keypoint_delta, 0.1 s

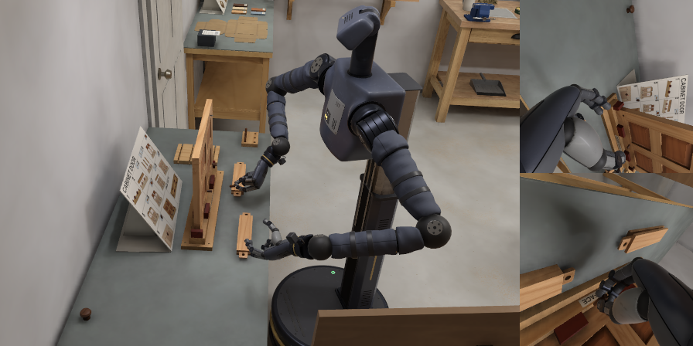R -29 1186 1650, -93 37 8, 15 54 -83, 0, tips 15 43 124, 25 58 126, 6 52 124, -10 42 56, -22 42 51. L 44 1056 1214, -54 -4 84, 58 -74 34, 67, tips 15 -6 124, 24 -88 126, 6 -88 126, -10 -40 66, -22 -39 59. Base. Camera 1268, 3 56 82, 100 -5 0

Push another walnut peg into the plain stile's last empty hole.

R497512454492476486492478487t500506498i498494498m500499499r500499501l500500500 L500500500503497501497503498t500500500m500500500r500500500l501500499 B500500500
